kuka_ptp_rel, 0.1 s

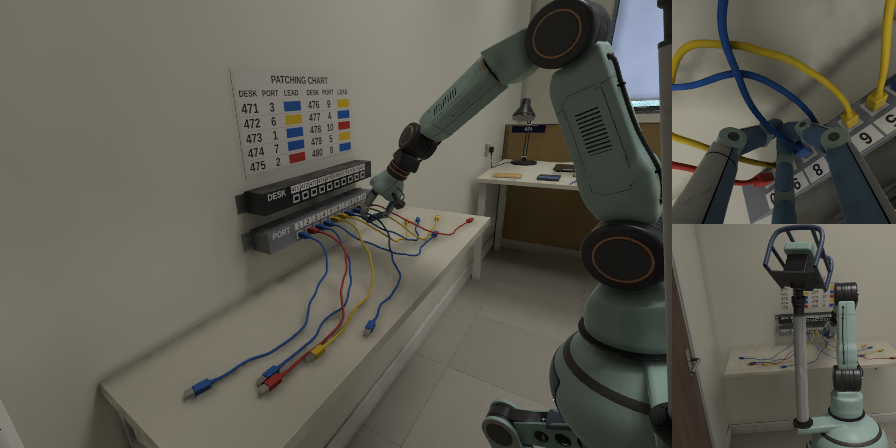R joints 12 5 112 40 25 -66, 531 -55 107, 55 12 -83, 76 34 56, 0, tips 0 -9 147, 4 2 143, -8 5 148. Torso joints 125. Base. Camera 43 728 413, 57 -75 -33, -80 -59 -6

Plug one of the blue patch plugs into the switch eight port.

; hold
